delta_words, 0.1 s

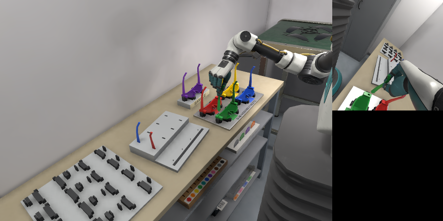R 187 531 883, -16 97 -18, -69 -24 -68, 0, tips 15 39 124, 16 53 125, 6 45 63, -10 42 56, -22 41 51. Base. Camera 697, -5 56 82, 100 9 0

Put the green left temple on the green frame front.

R down 4 away 1 tipnear 1 cw 1t501507498i501493498m500500500r500500500l501499500
